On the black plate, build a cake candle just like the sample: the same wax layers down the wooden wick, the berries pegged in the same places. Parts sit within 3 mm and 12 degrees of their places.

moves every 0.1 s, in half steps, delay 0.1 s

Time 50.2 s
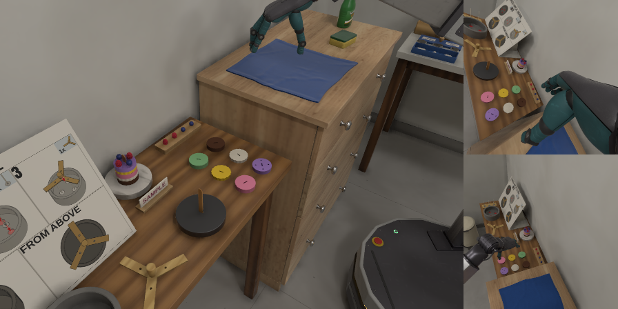C540 R532588451500600500400500496093t515490622i521603619m504605623r487605619l472601598e583546452

hold
R498500500 B501503498
B504510493
R498500498 B509520487
B514529481
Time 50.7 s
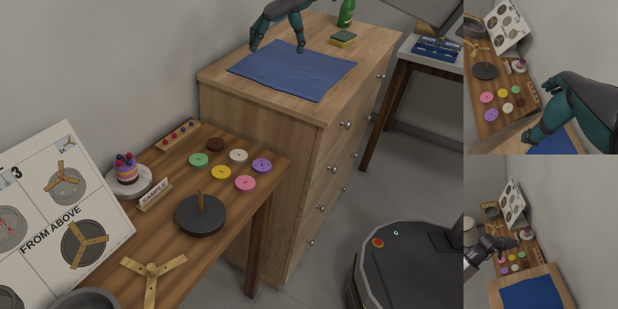C540 R532588451500600500400500498093t515490622i521603619m504605623r487605619l472601598e582546452

B518538475
B521545469
B524550465
B526554463
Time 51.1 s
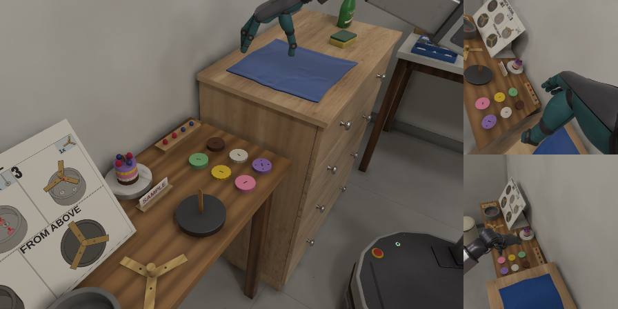C540 R525588448500600500400500506093t515490622i521603619m504605623r487605619l472601598e577546445

B528558461
B529560459
B528559460
B527556462
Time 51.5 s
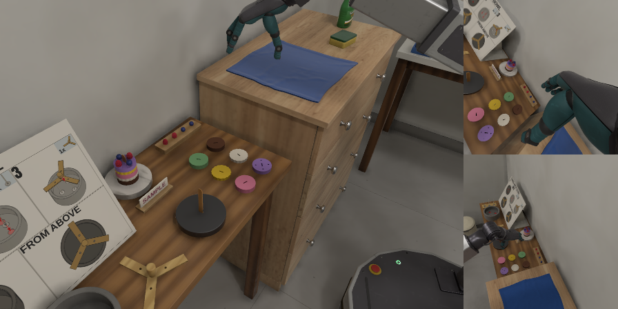C540 R517588445500600500402500518093t515490622i521603619m504605623r487605619l472601598e568546437

B525552464
B523547467
B519541473
B515533478
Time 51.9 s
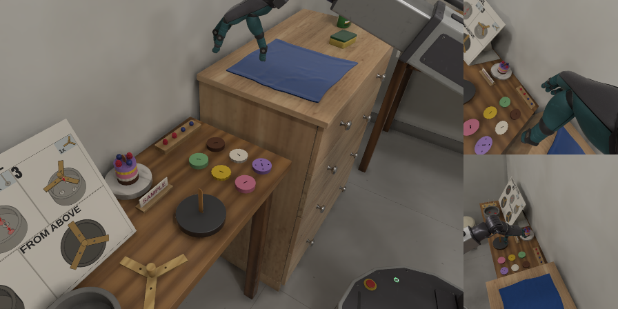C540 R508588444500600500404500528093t515490622i521603619m504605623r487605619l472601598e558546430

B511523484
B506513491
hold
hold
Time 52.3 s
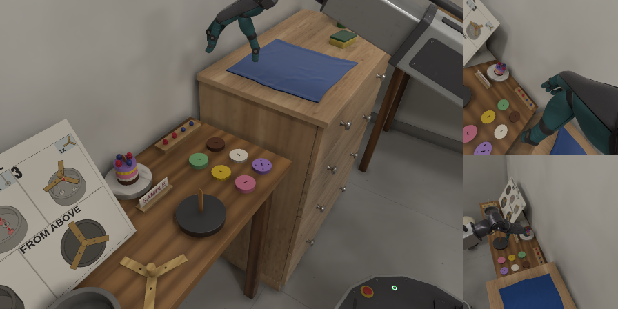C540 R505588444500600500405500532093t515490622i521603619m504605623r487605619l472601598e553546428

hold
hold
hold
hold
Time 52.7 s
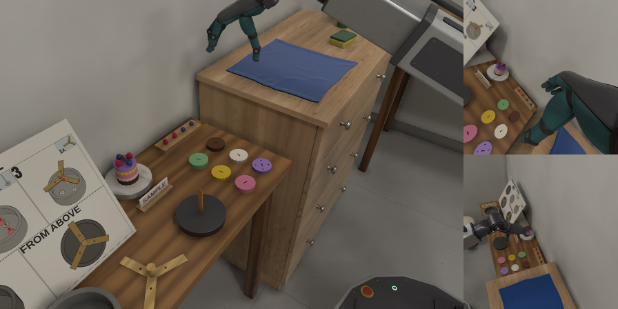C540 R505588444500600500405500532093t515490622i521603619m504605623r487605619l472601598e553546427

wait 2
Ri501500500r500496501
Rm501500500r500473503l501488505
Ri502500500m502500500r501446490l504462505
Rr503439468l508441489
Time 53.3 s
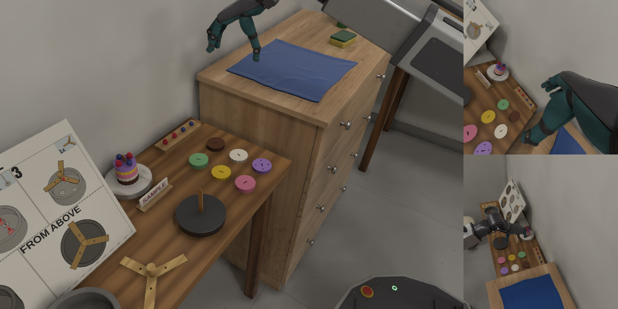C540 R505588444500600500405500532093t515490622i522603619m505605623r487588623l472594602e553546427

Rr504456458l508448470
Rr502481473
Rr501495490l503491484
Rr500499497
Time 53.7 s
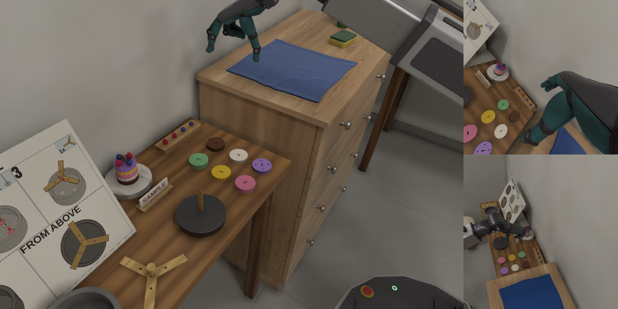C540 R505588444500600500405500532093t515490622i523603619m506605623r491533583l480534577e553546427

R499508502500502500500t500503500i500498501m500497500r500499495l502499495
R496526507500506500500t500506500i500495502m500494500r500499495
R492548515500512500500t500509500i500492502m500491500l501499497
R490572522500518500500t500510500i500490503m500490500
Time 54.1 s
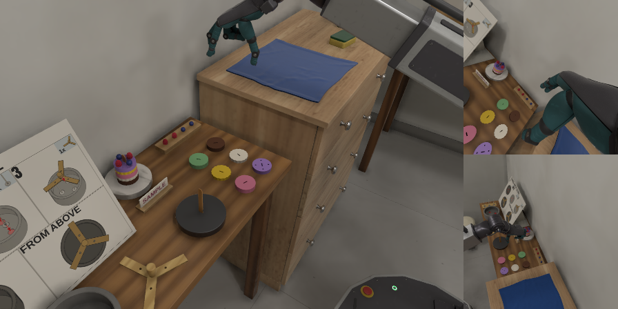C540 R505592445500600500406500535091t515495622i523600620m506601623r491531579l482533571e553548427

R487586527500520500500t500511500i500491502m500489500
R487590527500522500500t500505500i500493501m500495500
R487594527500522500500t500503500m500496500
R487594527502522499500t499500500i500497500m500499500
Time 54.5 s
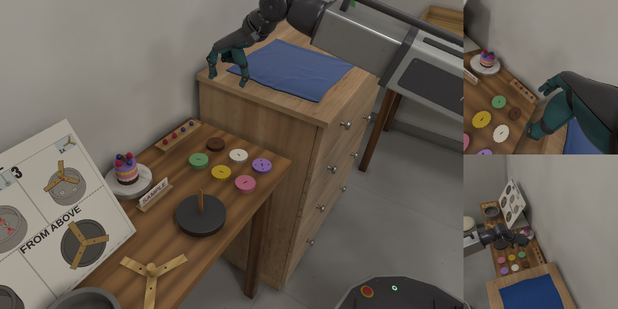C540 R502610450500600499413501549070t515505622i523589623m506590623r491531579l481532571e550563428

R487594527502522499500t500511500i500493501m500493500r500499497l501500498
R488594524501520502500t500499500i501500500m501499500r500500499l501500500
R490594522501518502500t500499500i500502500
R492590517502514499500t500497500m500502500
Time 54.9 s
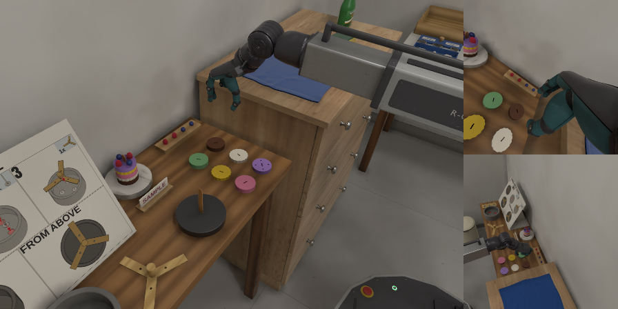C540 R500631455500600499422500562062t515509622i524585623m506587623r491531578l482532570e546580430

R495582512502508499500
R500562506
R501540502
hold
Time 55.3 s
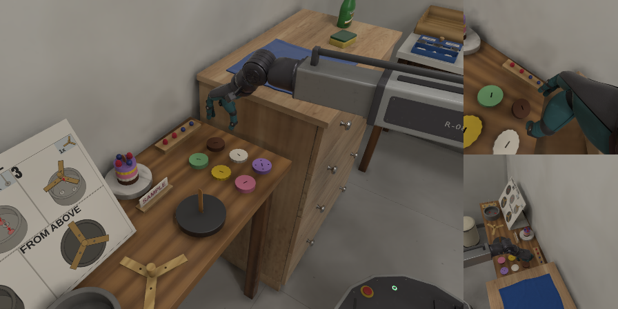C540 R499647457500600500425500566066t515507622i523588623m506588623r491531578l482532570e544595430

R500504500
hold
hold
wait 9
R493520504
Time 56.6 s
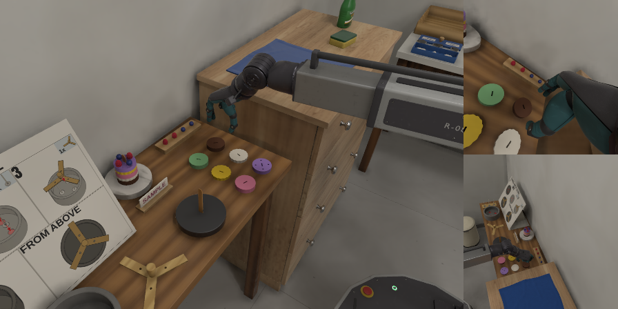C540 R499649457500600500425500566066t515507622i523588623m506588623r491531578l482532570e544597430

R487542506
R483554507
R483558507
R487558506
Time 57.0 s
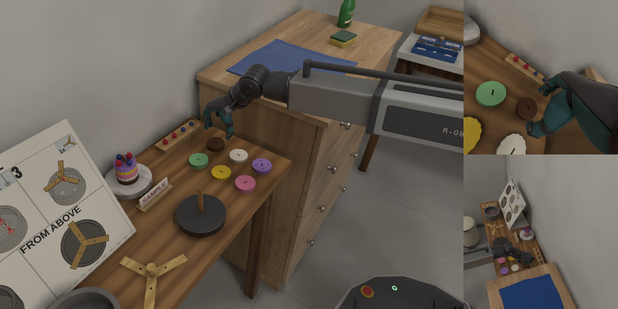C540 R496658458500600500425500566066t515507622i523588623m506588623r491531578l482532570e542603431

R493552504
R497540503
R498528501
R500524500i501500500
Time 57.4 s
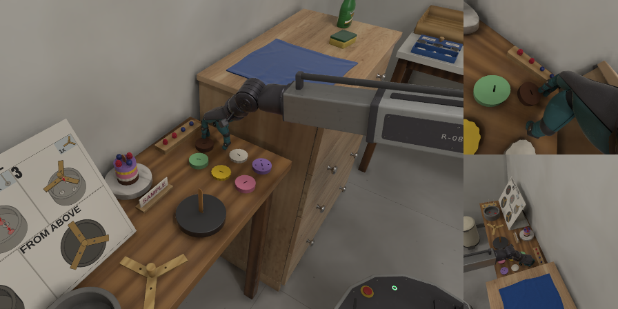C540 R495666459499600501425499566066t515507622i523588623m506588623r491531578l482532570e540612432

hold
hold
R501504502
R498486501
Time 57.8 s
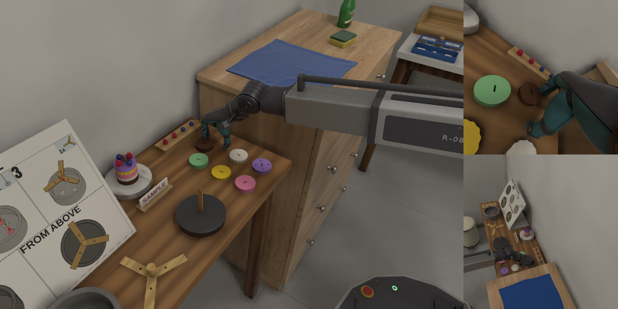C540 R495666459497600502425497566066t515507622i523588623m506588623r491531578l482532570e540613431

R485474500496492495500
R477466499497484497500
R472474498499480498500
R468484499500478500500
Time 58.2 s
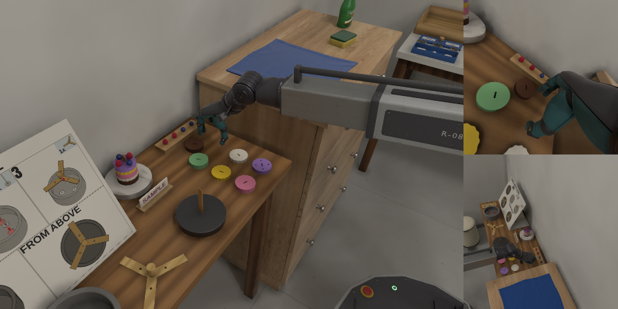C540 R491661459500600500420500560066t515507622i524588623m506588623r491531578l482532570e538608433

R472492498500482500500
R481496499500488500500
R492498500498492501500
R498500501
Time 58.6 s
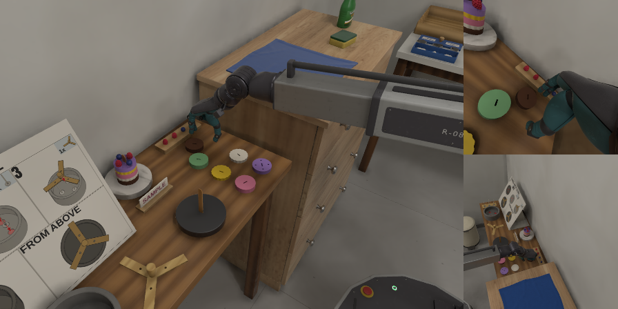C540 R486659458500600500413500550066t515507622i524588623m506588623r491531578l482532570e534606435

R500500500500500500500
hold
hold
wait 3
R490506501500492500500
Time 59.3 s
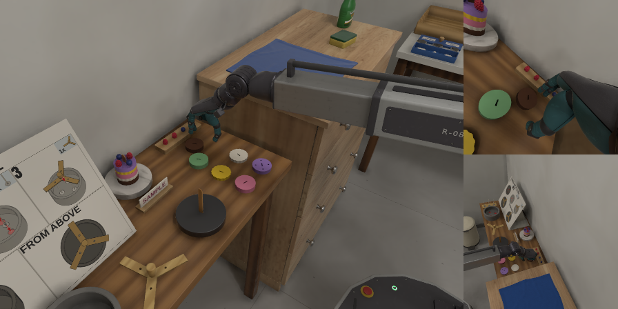C540 R486659458500600500413500549066t515507622i524588623m506588623r491531578l482532570e534606436

R481512499500484500500
R474514497500480500500
R472516496500480500500
R476524497500482500500
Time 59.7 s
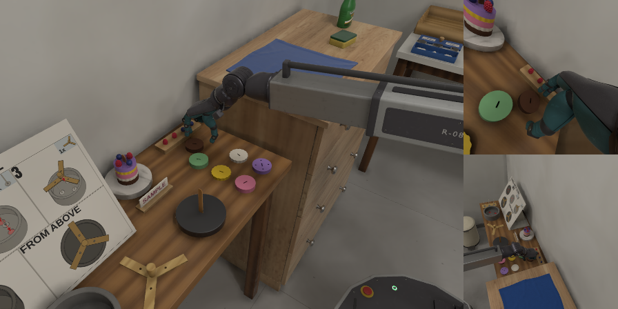C540 R483661457500600500409500540066t515507622i524588623m506588623r491531578l482532570e531608438

R481530499498486501500
R490530501498492501500
R496526501
R500516500m500503500
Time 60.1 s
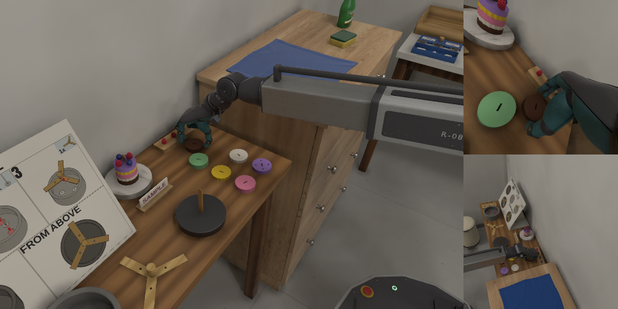C540 R479667457500600500405500531065t515507622i524588623m506586623r491531578l482532570e528613440

hold
Rm500502500
hold
Rt500502500i500498500m500499500
Rt500505500i500494500m500495500
Rt500509500i500491500m500491500
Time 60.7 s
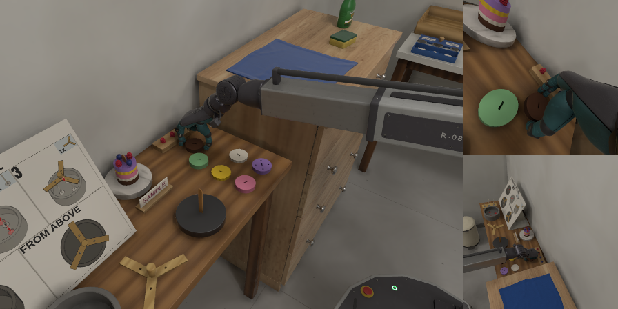C540 R479669457501600500405501530064t515508622i524586623m506587623r491531578l482532570e528614440

Rt500512500i500495500m500489500
Ri500495500m500495500
Rt500506500i500499500
Rt501502499i499497500m500498499r500500499l501500500
Rt501507499i499495500m500495499r500499496l501500497
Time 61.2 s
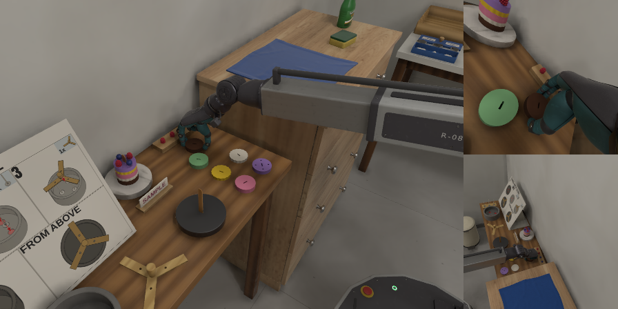C540 R479668457501600500405501530052t515513622i524580623m506579623r491531578l482532570e528614440

Rt501511499i499493500m500493499l502499496
Rt501511499r500499496
Rt501514498i500491500m500492499r500499496l502500496
Ri500491499m500492498r500499496l501499496
Rr500499496l501499496
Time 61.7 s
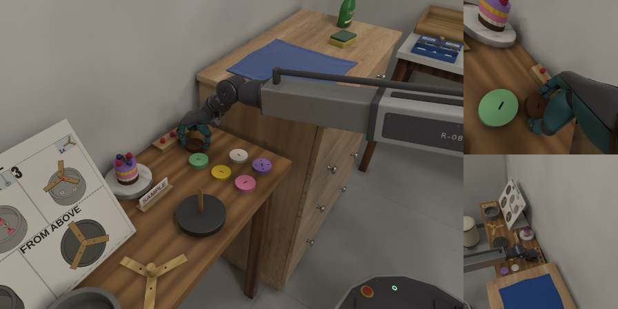C540 R479668457501600500405501530050t515513622i524578623m506577623r491530574l483531565e528614440

R498502501i499492499r500499496l501499496
R498488501r500499496
R500466500r500499496l501500498
R501438502t501515497r500499496l500501498
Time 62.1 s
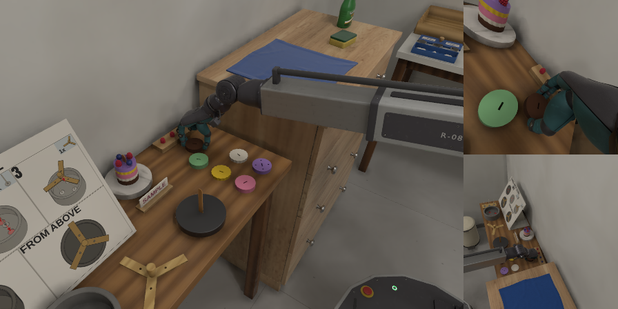C540 R479668457501600500405501530049t515513622i524577623m506577623r492529570l484530560e527613440

R500418500
R502408491500502500500r500500496l500501499
R505406476500506500500
R510424449500512500500
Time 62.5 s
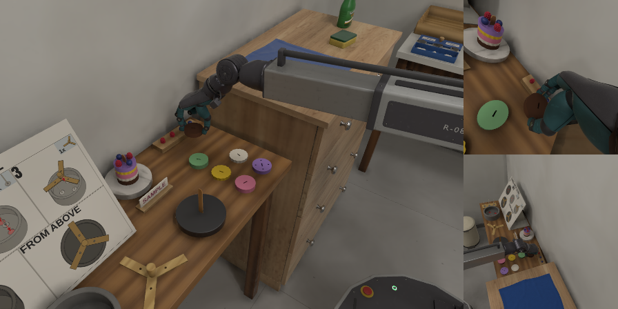C540 R479651456500600500405500531049t515514622i524578623m506577623r492528566l483531557e528599439

R515444423500518500500
R519466407500522500500
R519484401500522500500
R518496399499522498500
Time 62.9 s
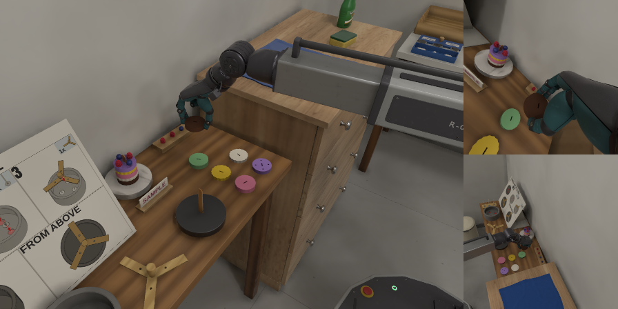C540 R482638440500600500410500543049t515514622i524578623m506577623r492528565l483531557e532588422

R518500399499524498500
R519500401500524500500
R519500401498522501500
R517500403498522499500
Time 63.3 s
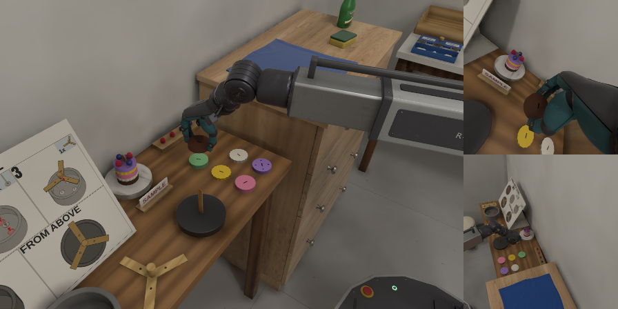C540 R487637418500600501419499559049t515514622i524578623m506577623r492528565l483531557e536587398

R517500408499522498500
R514500427499516498500
R510500449499512498500
R505500476
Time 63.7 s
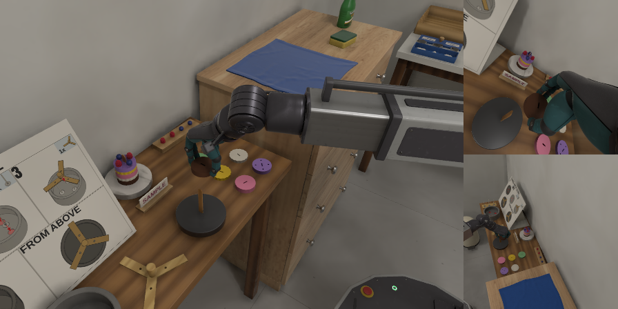C540 R491637398500600500429500571049t515514622i524578623m506577623r492528565l483531557e538587379

hold
R499500502498500501500
hold
hold
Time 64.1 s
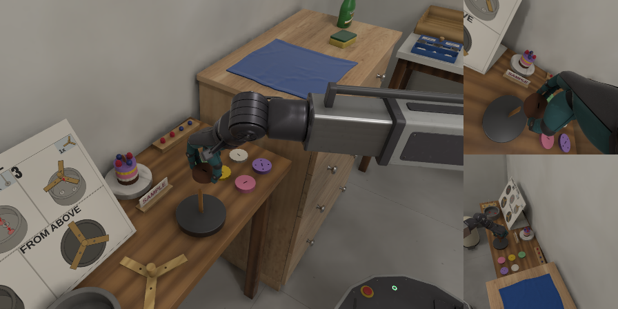C540 R492637394500600500431500573049t515514622i524578623m506577623r492528565l483531557e538587375

hold
hold
hold
R499500504
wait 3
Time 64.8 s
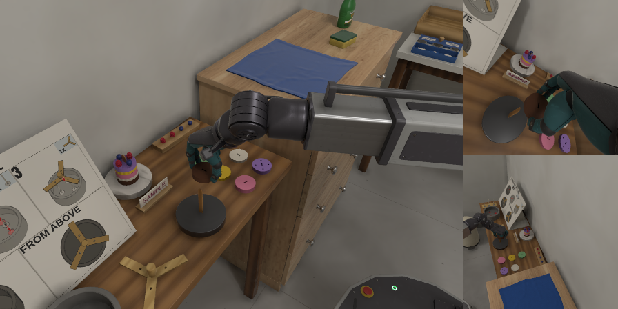C540 R491637395500600500431500573049t515514622i524578623m506577623r492528565l483531557e538587376

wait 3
R494510485
R490518472498500499500
R490522474
R492524481
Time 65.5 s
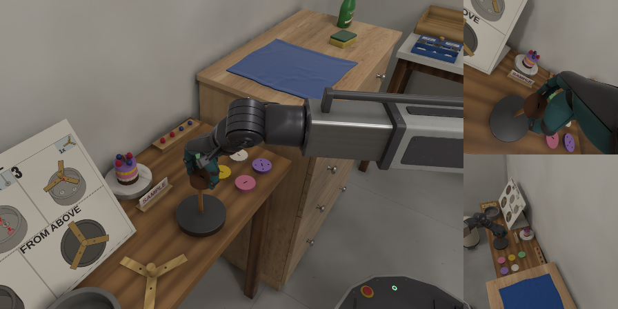C540 R490639391500600499431501573049t515514622i524578623m506577623r492528565l483531557e537589373

R495516491500498500500
hold
hold
hold
R501502502
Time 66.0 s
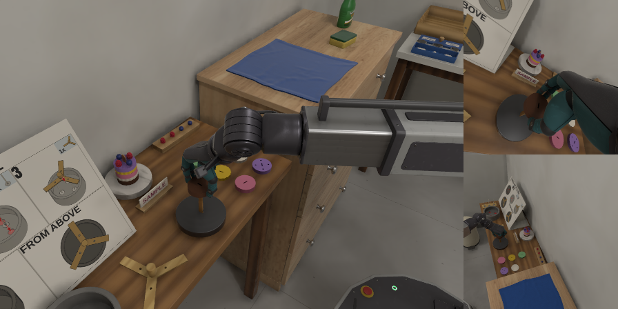C540 R489642389501600499431501572049t515514622i524578623m506577623r492528565l483531557e536591371

R501504502
R501504502
R501504502
hold
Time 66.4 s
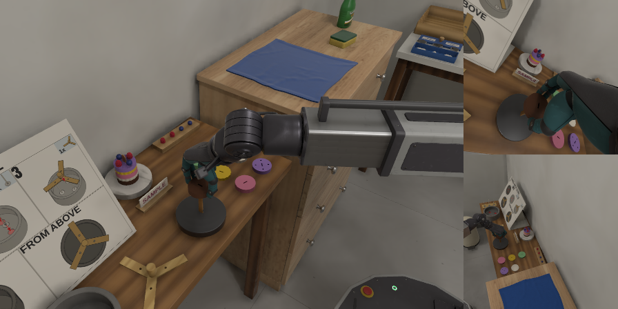C540 R490643389500600499431501572049t515514622i524578623m506577623r492528565l483531557e536592371

hold
hold
R499514502
R499530502
R499548504
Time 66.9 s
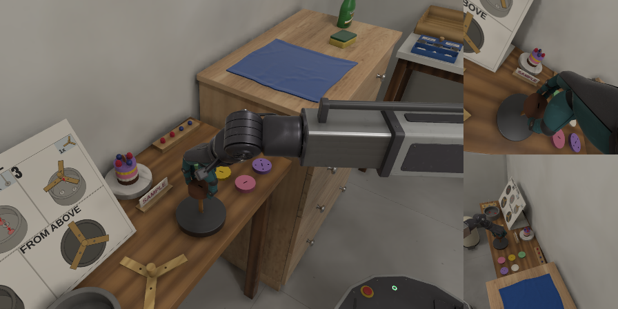C540 R490645388500600499431501572049t515514622i524578623m506577623r492528565l483531557e536593371

R499560504
R501564502
R500558500t500514497m500492499r500501498
R501540502
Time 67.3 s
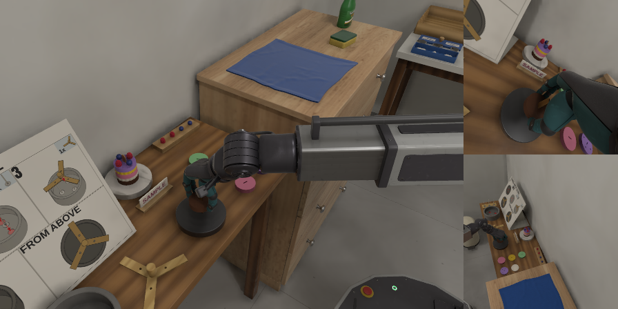C540 R490657389501600499431501572049t515514622i524578623m506577623r492528565l483531557e536603371

R501522502
R501510502
R499504502
hold
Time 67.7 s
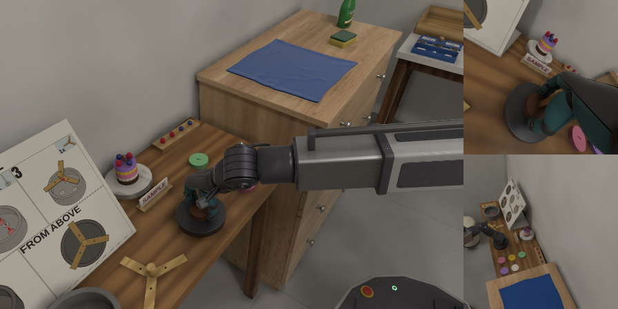C540 R490663389500600499431501572049t515514622i524578623m506577623r492529565l483531557e536609371

hold
Rt500511498i499493499m500494499
Rt500504500i500498500m500498500r500500499
Rt500499500i500501500m500501500r500500501l500500501
Rr499500500l499500500
Rt500499500i500501500m500501500r500500499l500500499
Rt500499500i500501500m500502500r500500499l501500500
Rt500497500i500503500m500504500l501500500
Rt500493500i500507500m500510500r500500503l500500502
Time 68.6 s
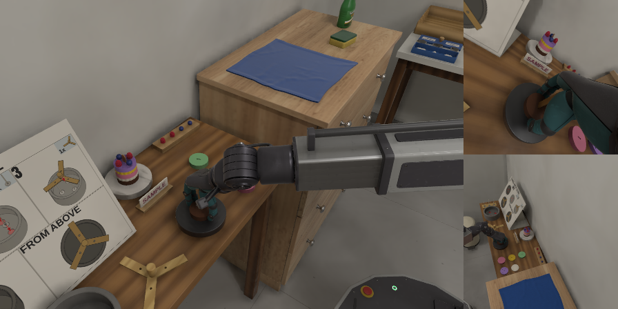C540 R490663389500600499431501572053t514512622i525580623m506579623r492529565l483531556e536609371

Rt501491499i499508500m500512500l500500508
Rt501491499m500512500r499501509l500500506
Rl500501509
Rt500502500l500501505
